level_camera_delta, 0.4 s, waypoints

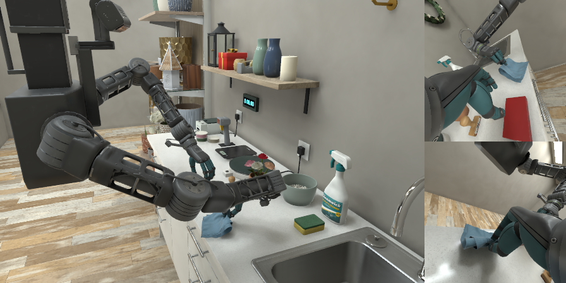R 44 600 924, -33 94 11, -89 -35 30, 1, tips 14 28 124, 18 43 123, 6 45 63, -10 43 55. L -47 548 1113, 13 98 -13, -69 18 70, 52, tips 15 -13 124, 21 -81 125, 4 -81 126, -13 -81 121. Base. Camera 1571, 0 33 94, 100 0 0

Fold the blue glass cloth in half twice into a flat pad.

R523503487505527510499t503517495i502488494m500500501r500499501 L500500500500500500499t500500500i500499500m500500500r500501500 B500500500
